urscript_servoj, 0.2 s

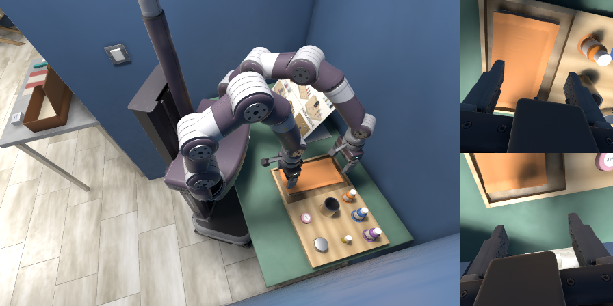R joints -29 7 37 112 0 23 -2, 325 -42 175, 2 1 -100, 52 -85 0, 80. L joints -14 38 23 71 -1 46 46, 527 78 171, 2 1 -100, 52 -85 0, 80. Torso joints 759. Base. Camera 276 -470 973, -21 51 -84, 96 27 -7
servoj([-0.5082, 0.1157, 0.6524, 1.9468, -0.0005, 0.4021, -0.0407]) # right
rq_move(39) # right
servoj([-0.2372, 0.6660, 0.4044, 1.2465, -0.0129, 0.8100, 0.7947]) # left
rq_move(39) # left
set_torso([0.759])
set_base([0.000, 0.000, 0.0000])

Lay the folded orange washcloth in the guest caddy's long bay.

servoj([-0.5219, 0.0927, 0.6500, 1.9701, 0.0065, 0.4129, -0.0330]) # right
servoj([-0.2401, 0.6395, 0.4130, 1.2746, -0.0115, 0.8096, 0.7965]) # left
